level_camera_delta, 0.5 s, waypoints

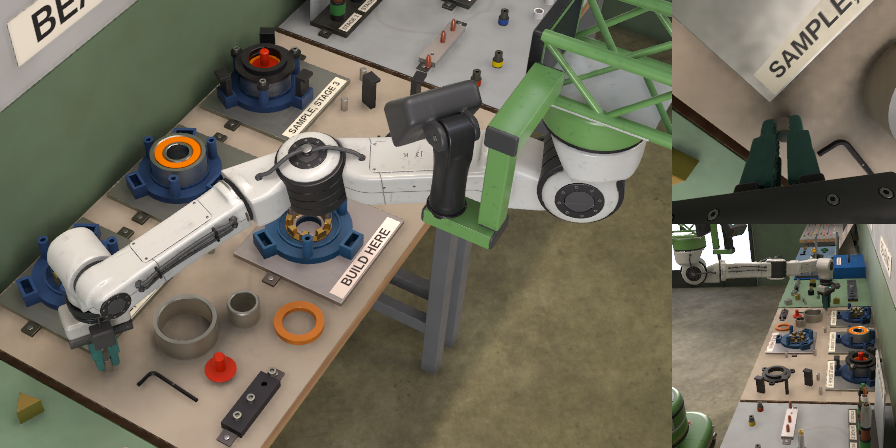R -348 1341 964, 0 100 0, 91 0 42, 13. Base. Camera 1364, 0 73 68, 100 0 0

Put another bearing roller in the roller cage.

R517424518500502500496 B500500500
